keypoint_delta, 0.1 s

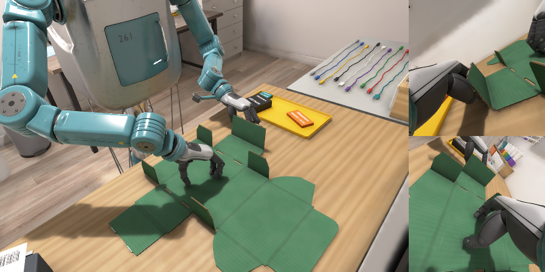R -51 520 516, 1 100 0, 92 -1 38, 59, tips 15 9 124, 21 81 125, 4 84 125. L 92 510 691, 20 87 -45, -72 44 54, 13, tips 16 -33 124, 21 -61 125, 4 -61 126. Base. Camera 537, -5 60 80, 100 8 0

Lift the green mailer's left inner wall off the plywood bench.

R499509500502499503494500499t500502500i500503500m500500500 L497508496497502502504498497t499501500i500500500m500500500 B500500500
